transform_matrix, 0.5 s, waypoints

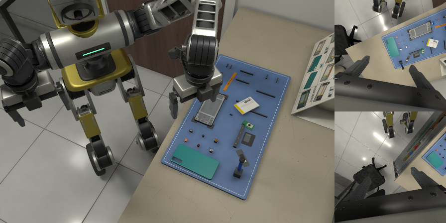R 359 -183 381, 0 0 -100, 0 100 0, 110. L 484 187 354, -2 -5 -100, -8 100 -5, 110. Base. Camera 910 -45 1059, -52 19 -83, 40 92 -4
right matrix: -1.000 0.000 0.002 0.359 0.000 1.000 -0.002 -0.183 -0.002 -0.002 -1.000 0.381; gripper: 0.110
left matrix: -0.997 -0.076 -0.024 0.484 -0.074 0.996 -0.051 0.187 0.028 -0.049 -0.998 0.354; gripper: 0.110
base: 0.000 0.000 0.000

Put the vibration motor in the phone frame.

left matrix: -0.809 -0.587 -0.014 0.429 -0.567 0.787 -0.244 0.306 0.154 -0.189 -0.970 0.229
